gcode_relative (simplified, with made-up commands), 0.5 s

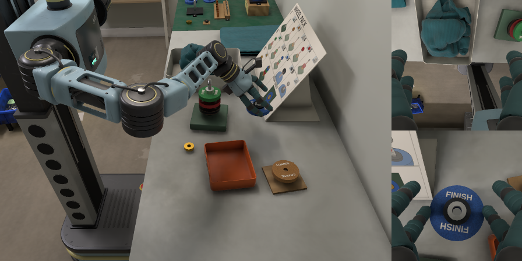R 633 -91 137, 71 -1 -71, -1 -100 0, 83, tips 19 -50 131, 19 50 131, -19 42 133, -19 -42 133. L 479 232 397, 0 0 -100, 0 -100 0, 112, tips 19 66 131, 19 -66 131, -19 -66 131, -19 66 131. Base. Camera 456 -877 716, -3 75 -66, 100 1 -3

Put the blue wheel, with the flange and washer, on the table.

T1 G91 G1 X49.2 Y-23.8 Z-50.3 A0.0 B0.0 C0.0 S83.6
